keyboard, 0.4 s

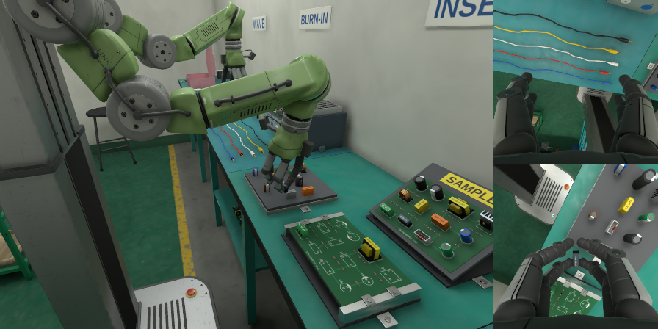R 68 334 576, -18 97 16, 67 0 74, 4, tips 18 -10 147, 18 10 147, -18 12 147, -18 -11 147. L -52 212 1074, -1 100 0, 46 0 -89, 126, tips 18 74 147, 18 -74 147, -18 -74 147, -18 74 147. Base. Camera 1227, -1 44 90, 100 3 0

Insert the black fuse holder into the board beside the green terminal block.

R> d12 r2 s37 q32 x1 middle 0 -1 0 ring 0 1 0
